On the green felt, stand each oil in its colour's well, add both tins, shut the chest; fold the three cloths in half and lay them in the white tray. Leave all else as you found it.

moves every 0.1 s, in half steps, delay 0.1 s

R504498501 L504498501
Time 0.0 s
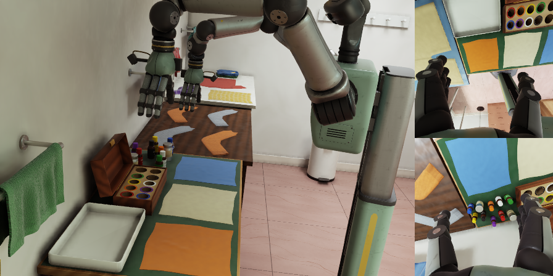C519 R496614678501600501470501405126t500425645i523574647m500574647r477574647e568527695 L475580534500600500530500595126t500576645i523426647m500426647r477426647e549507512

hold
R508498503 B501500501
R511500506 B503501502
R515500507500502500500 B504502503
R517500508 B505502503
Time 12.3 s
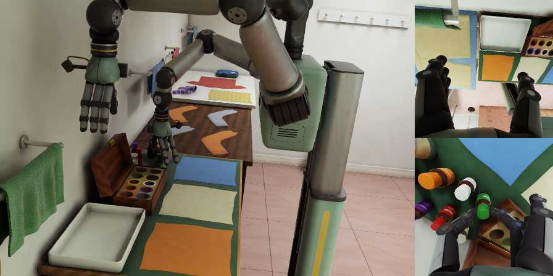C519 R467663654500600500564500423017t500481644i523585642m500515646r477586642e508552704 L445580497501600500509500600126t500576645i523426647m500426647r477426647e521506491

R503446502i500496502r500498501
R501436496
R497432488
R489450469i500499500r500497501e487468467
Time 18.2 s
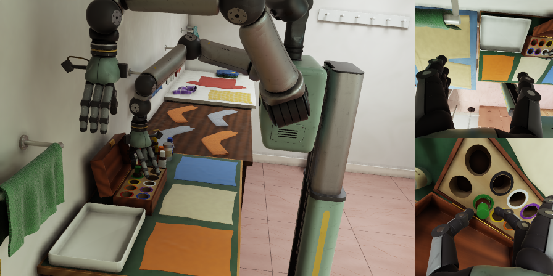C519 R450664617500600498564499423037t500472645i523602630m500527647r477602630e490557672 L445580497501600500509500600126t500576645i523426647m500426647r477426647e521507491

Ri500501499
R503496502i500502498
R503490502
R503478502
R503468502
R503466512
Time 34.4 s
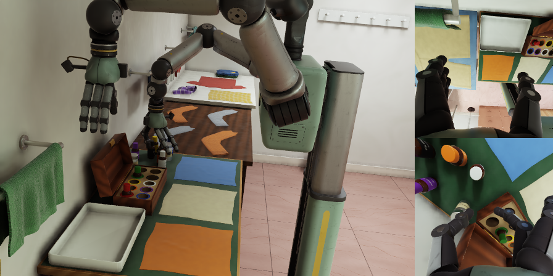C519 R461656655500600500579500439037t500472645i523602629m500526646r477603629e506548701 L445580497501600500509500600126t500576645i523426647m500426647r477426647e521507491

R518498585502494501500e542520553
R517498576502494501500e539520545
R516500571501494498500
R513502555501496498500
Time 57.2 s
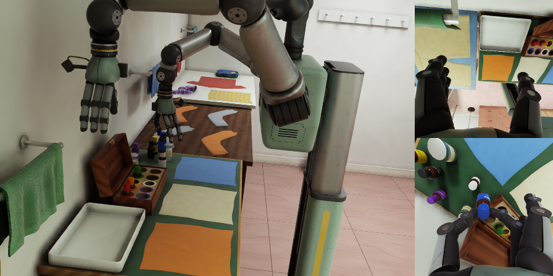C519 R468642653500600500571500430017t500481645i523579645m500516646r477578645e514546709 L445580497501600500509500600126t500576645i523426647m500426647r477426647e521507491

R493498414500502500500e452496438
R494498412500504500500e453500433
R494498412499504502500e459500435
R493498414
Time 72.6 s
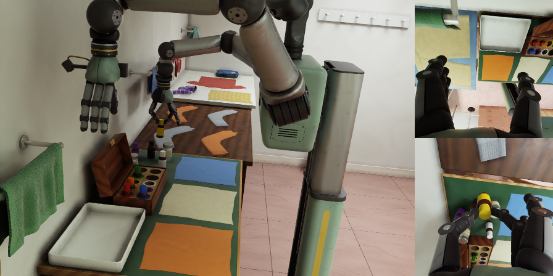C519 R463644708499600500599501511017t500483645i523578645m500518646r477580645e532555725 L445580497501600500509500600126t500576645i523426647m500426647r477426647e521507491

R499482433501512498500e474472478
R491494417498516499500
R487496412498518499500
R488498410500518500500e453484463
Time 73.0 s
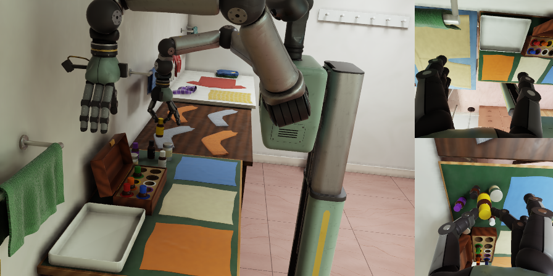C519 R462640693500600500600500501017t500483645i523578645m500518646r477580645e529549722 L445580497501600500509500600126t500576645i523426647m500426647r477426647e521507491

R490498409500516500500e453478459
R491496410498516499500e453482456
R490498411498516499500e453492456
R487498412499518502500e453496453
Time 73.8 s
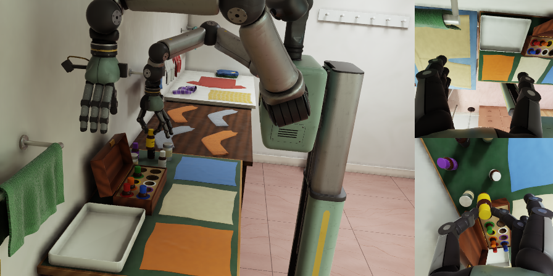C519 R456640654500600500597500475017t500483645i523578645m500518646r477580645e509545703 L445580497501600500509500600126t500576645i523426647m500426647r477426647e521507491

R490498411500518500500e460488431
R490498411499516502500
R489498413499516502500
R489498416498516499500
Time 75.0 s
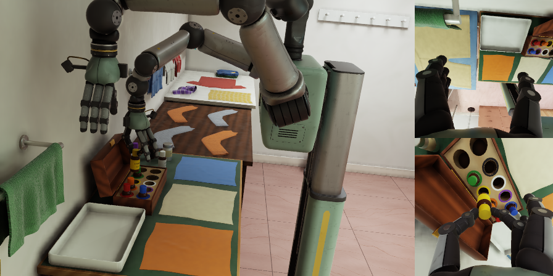C519 R449643604500600501584500445017t500483645i523578645m500518646r477580645e491544661 L445580496501600500509500600126t500576645i523426647m500426647r477426647e521506491

R502534501
R503524502
R503514502
hold
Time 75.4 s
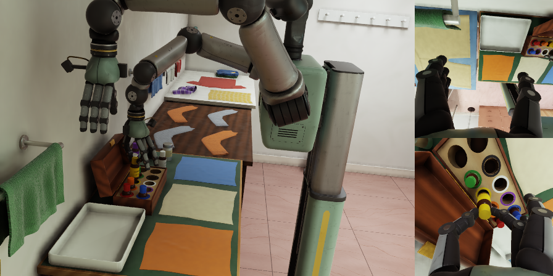C519 R449650604500600500584500445017t500483645i523578645m500518646r477580645e490549660 L445580497501600500509500600126t500576645i523426647m500426647r477426647e521506491

R503500502
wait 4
R503498502
hold
hold
R502500504498502499500
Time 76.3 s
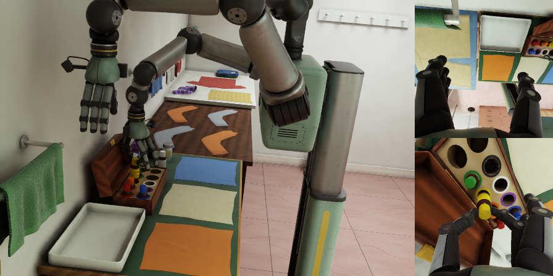C519 R449651605500600500584500445017t500483645i523578645m500518646r477580645e490549661 L445580497501600500509500600126t500576645i523426647m500426647r477426647e521506491

R501502506497502498500
R501504506497500498500
R499504504
R500506503498500499500
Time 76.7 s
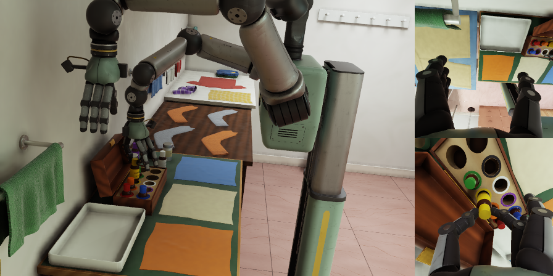C519 R449651605501600499583498445017t500483645i523578645m500518646r477580645e490550662 L445580497501600500509500600126t500576645i523426647m500426647r477426647e521506491

R502508501
R503508502
R503508502
R503508502
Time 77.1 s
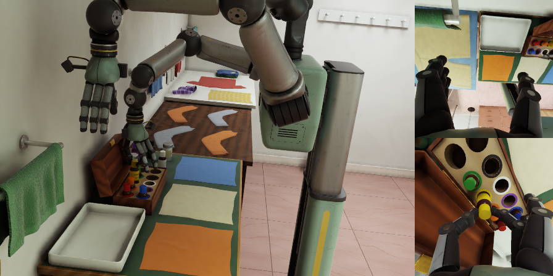C519 R448653605502600498583497445017t500483645i523578645m500518646r477580645e489552662 L445580497501600500509500600126t500576645i523426647m500426647r477426647e521506491

R502510501
R502514501
R503516502
R503518502
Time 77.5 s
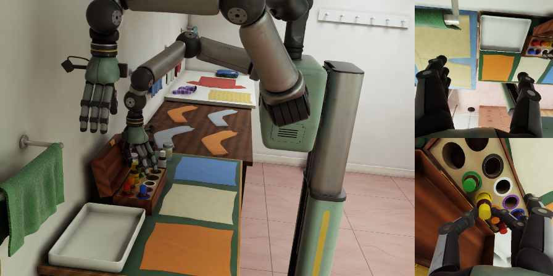C519 R448656605502600498583497445017t500483645i523578645m500518646r477580645e489554661 L445580497501600500509500600126t500576645i523426647m500426647r477426647e521506491

R502520501
R502522501
R502520501
R503512502
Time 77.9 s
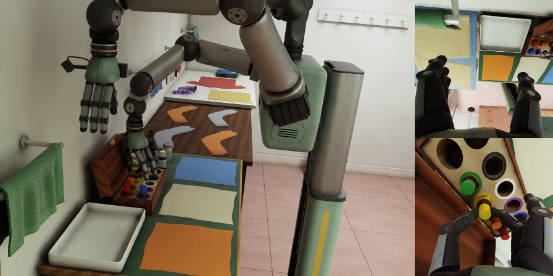C519 R448661605502600498583497445017t500483645i523578645m500518646r477580645e488557661 L445580497501600500509500600126t500576645i523426647m500426647r477426647e521506491

R503508502
R503506502
R502504501
hold
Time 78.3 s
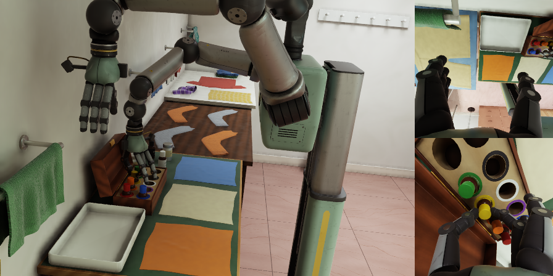C519 R448664605502600498583497445017t500483645i523578645m500518646r477580645e488558660 L445580497501600500509500600126t500576645i523426647m500426647r477426647e521506491

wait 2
Rt500506498m500491497
Rt500499500m500499500
Rm500501500
Rt500499500
Rt500499500m500501500
Rt500499500
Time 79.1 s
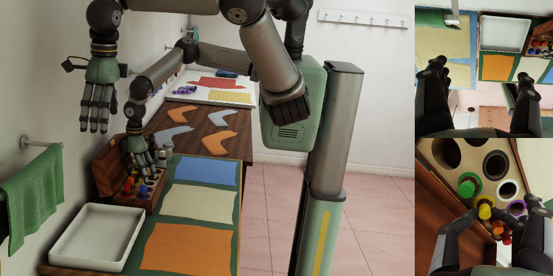C519 R448664605502600498583497445021t500481645i523578645m500520646r477580645e488559660 L445580497501600500509500600126t500576645i523426647m500426647r477426647e521506491

Rt500495500i500502499m500505500r500501499
Rt500490500i500512493m500508500r500512493
Rt500491500i500517491m500507500r500514492
Rt500494500i500516490m500503500r500516490
Ri500512491r500512491
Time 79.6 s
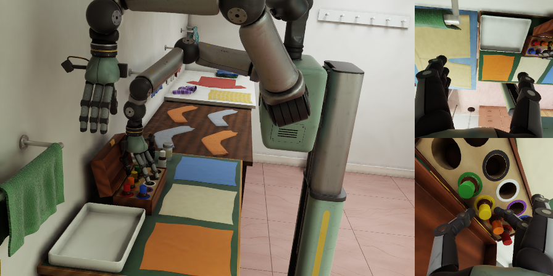C519 R448664605502600498583497445036t500474645i523592638m500527646r477591638e488559660 L445580497501600500509500600126t500576645i523426647m500426647r477426647e521506491

Ri500504496m500499500r500509493
Rr500506495
hold
Ri500505496
hold
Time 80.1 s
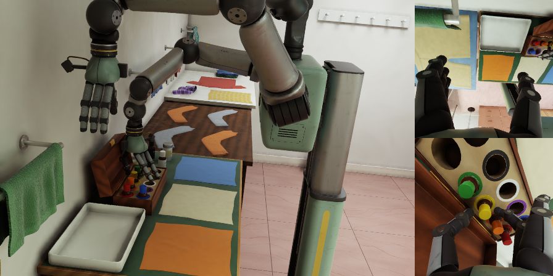C519 R448664605502600498583497445037t500472645i523594636m500527646r477602630e488559660 L445580497501600500509500600126t500576645i523426647m500426647r477426647e521506491

hold
R503492502i500504497
R503484502i500504496
R503472502i500504496
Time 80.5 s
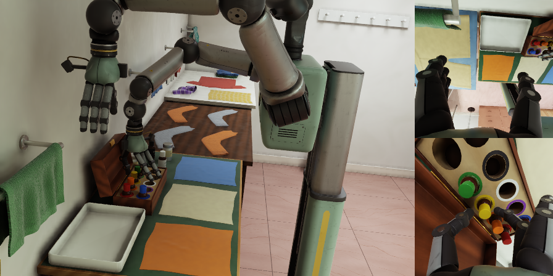C519 R448663605502600498583497445037t500472645i523599632m500527646r477602629e488558661 L445580497501600500509500600126t500576645i523426647m500426647r477426647e521506491

R504464505
R505468519
R509476535500502500500e509478525
R510486556500506500500
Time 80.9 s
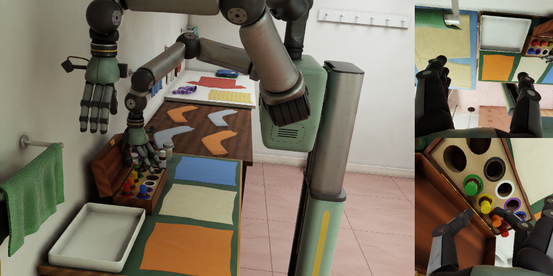C519 R449657609502600498583498444037t500472645i523602629m500527646r477602629e490553665 L445580497501600500509500600126t500576645i523426647m500426647r477426647e521507491

R512494573500508500500
R515498582500508500500
R514498587502506501500
R514498587502506501500
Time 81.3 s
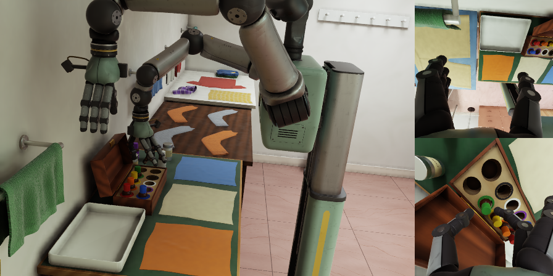C519 R452656626501600498580498440037t500472645i523602629m500527646r477602629e494551679 L445580497501600500509500600126t500576645i523426647m500426647r477426647e521507491

R514500587502508501500
R510500586500508500500e527494554
R501498587500508500500
R486498583502508501500
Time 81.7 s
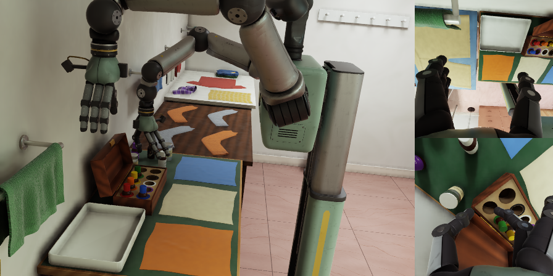C519 R453656643501600498577499436037t500472645i523602629m500527646r477602629e499551690 L445580497501600500509500600126t500576645i523426647m500426647r477426647e521507491

R476500583503508500500
R472498582501506498500
R469498582500506500500
R470498581500508503500
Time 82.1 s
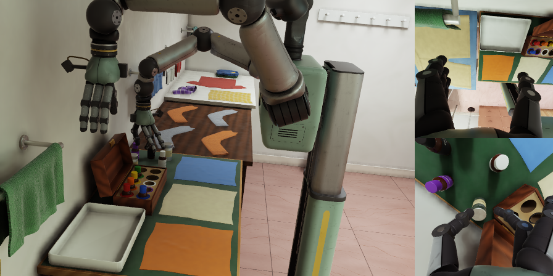C519 R446656663501600499572499431037t500472645i523602629m500527646r477602629e504551699 L445580497501600500509500600126t500576645i523426647m500426647r477426647e521507491

R472498579502508501500e506518515
R473498575502506501500
R476500567502506501500
R482504552
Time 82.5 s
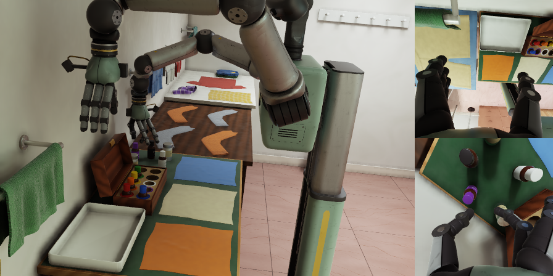C519 R440656680500600500569500427037t500472645i523602629m500527646r477602629e505554702 L445580497501600500509500600126t500576645i523426647m500426647r477426647e521507491

R489506534502502501500
R495510519502502501500
R499510507
R503506500
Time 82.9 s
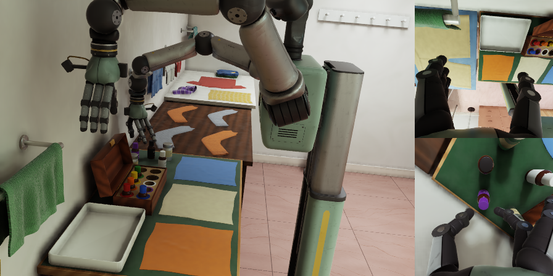C519 R438658685500600500568500427037t500472645i523602629m500527646r477602629e505555702 L445580497501600500509500600126t500576645i523426647m500426647r477426647e521507491

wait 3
R502498501
hold
R503502500
R503508500
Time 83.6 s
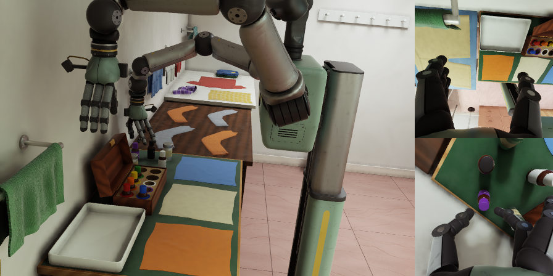C519 R438658685500600500568500427037t500472645i523602629m500527646r477602629e505556702 L445580497501600500509500600126t500576645i523426647m500426647r477426647e521507491

R503514500
R503520500
R503522500
R503522500
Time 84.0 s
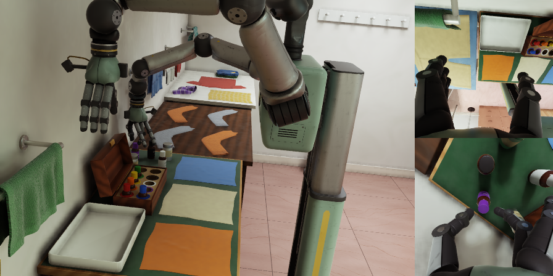C519 R438662684500600500568500427037t500472645i523602629m500527646r477602629e504558702 L445580497501600500509500600126t500576645i523426647m500426647r477426647e521507491

R503516500e496524499
R502510501e496524499
hold
hold
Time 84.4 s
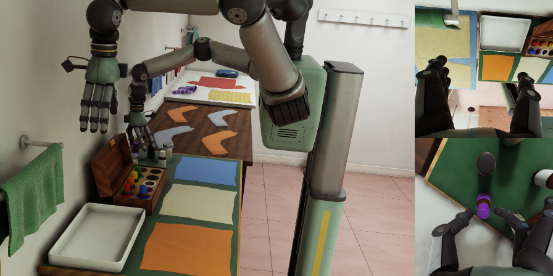C519 R438666684500600500568500427037t500472645i523602629m500527646r477602629e504562702 L445580497501600500509500600126t500576645i523426647m500426647r477426647e521507491

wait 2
R503498500
hold
R501498498
hold
R503498500
